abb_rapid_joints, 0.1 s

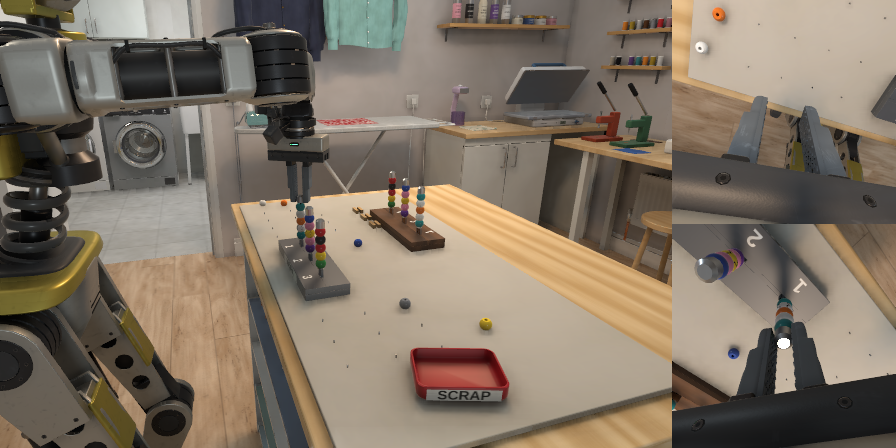R joints 93 -2 -98 79 -86 82 -162, 416 84 958, 0 0 -100, -89 46 0, 15. L joints 99 70 -94 111 -85 94 -129, 396 323 1017, -1 0 -100, 17 -98 0, 30. Torso joints 436. Base. Camera 285 -800 1213, 21 92 -33, 97 -23 0
T_ROB_R: MoveAbsJ [93.1,-1.7,-98.3,79.0,-85.6,82.4,-162.4], vmax, fine, tool0;
T_ROB_R: g_MoveTo 14.9;
T_ROB_L: MoveAbsJ [99.5,70.5,-94.2,111.2,-85.1,93.6,-129.2], vmax, fine, tool0;
T_ROB_L: g_MoveTo 30.0;
Set_torso [435.9];
Set_base [0.0,0.0,0.0];

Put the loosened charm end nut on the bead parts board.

T_ROB_R: MoveAbsJ [93.1,-1.7,-98.3,79.0,-85.6,82.4,-162.6], vmax, fine, tool0;
T_ROB_R: g_MoveTo 0.0;
